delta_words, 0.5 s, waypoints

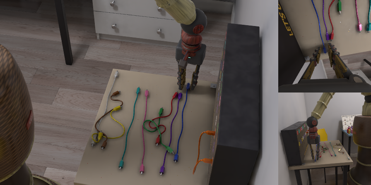R 165 1083 1062, 1 100 2, -93 0 36, 26. Camera 1878, -1 73 69, 100 1 0

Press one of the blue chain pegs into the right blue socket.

R down 17 near 1 tipaway 0 close 1
